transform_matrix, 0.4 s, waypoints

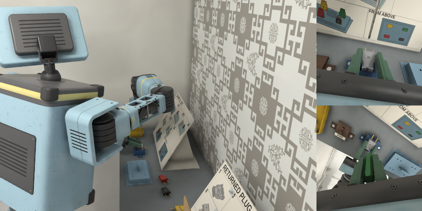R 534 -30 184, 0 0 -100, -9 -100 0, 18. L 520 -28 52, 57 -72 -38, -78 -62 -1, 29. Base. Camera -632 -897 812, 79 51 -35, 55 -84 1
right matrix: 0.996 -0.087 -0.002 0.534 -0.087 -0.996 -0.002 -0.030 -0.001 0.002 -1.000 0.184; gripper: 0.018
left matrix: 0.233 -0.785 0.574 0.520 -0.306 -0.620 -0.723 -0.028 0.923 -0.007 -0.384 0.052; gripper: 0.029
base: 0.000 0.000 0.000

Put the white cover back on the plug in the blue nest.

right matrix: 0.996 -0.087 -0.002 0.534 -0.087 -0.996 -0.001 -0.030 -0.002 0.001 -1.000 0.184; gripper: 0.000
left matrix: 0.234 -0.785 0.574 0.520 -0.306 -0.620 -0.723 -0.029 0.923 -0.007 -0.385 0.051; gripper: 0.000
